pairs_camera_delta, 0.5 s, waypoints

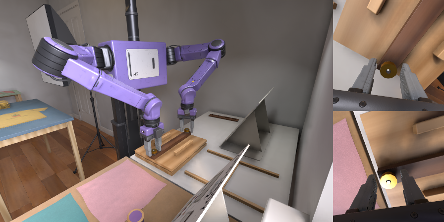R -57 173 711, 3 95 32, 70 -25 66, 46. L 114 104 901, 3 95 32, -95 -7 30, 46. Base. Camera 1239, -3 -95 -32

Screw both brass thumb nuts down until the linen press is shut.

R: position x=-4 y=-31 z=-15 rotation rx=+0.0 ry=-0.1 rz=+0.0 | L: position x=+3 y=-33 z=-8 rotation rx=+0.0 ry=-0.2 rz=-0.1 | base forward=+0 left=+0 turn_left=+0.0
